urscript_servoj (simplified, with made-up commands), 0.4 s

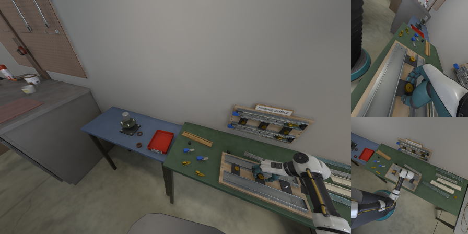R joints 16 39 83 72 -88 -69, 441 -384 40, 0 0 -100, 38 92 0, 38, tips 15 20 125, 24 73 125, 6 73 125, -10 41 66, -21 39 59. Torso joints 445. Base. Camera 75 11 698, 75 16 -64, 20 -98 0
servoj([0.2853, 0.6770, 1.4517, 1.2598, -1.5345, -1.2069])
rq_move(153)
set_thumb([0.015, 0.020, 0.125])
set_index([0.024, 0.073, 0.125])
set_middle([0.006, 0.073, 0.125])
set_ring([-0.010, 0.041, 0.066])
set_little([-0.021, 0.039, 0.059])
set_torso([0.445])
set_base([0.000, 0.000, 0.0000])

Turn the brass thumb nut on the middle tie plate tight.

servoj([0.3844, 0.6305, 1.3397, 1.2363, -1.6916, -1.4173])
rq_move(156)
set_little([-0.020, 0.039, 0.059])
set_base([0.000, 0.000, 0.0003])
